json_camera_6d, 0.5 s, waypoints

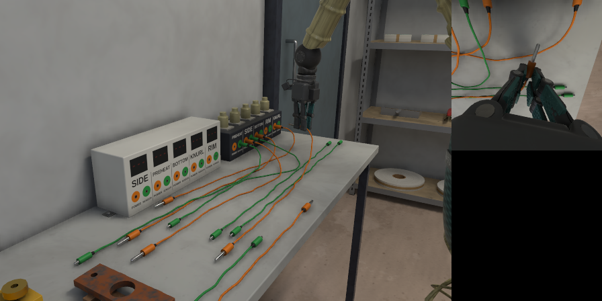R 266 -91 1338, -1 94 34, 77 -21 60, 12. Camera 433, -1 -95 -32
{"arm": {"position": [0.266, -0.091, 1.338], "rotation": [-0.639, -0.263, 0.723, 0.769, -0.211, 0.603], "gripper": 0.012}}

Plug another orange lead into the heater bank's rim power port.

{"arm": {"position": [0.228, -0.072, 1.384], "rotation": [-0.845, -0.189, 0.501, 0.535, -0.280, 0.797], "gripper": 0.000}}
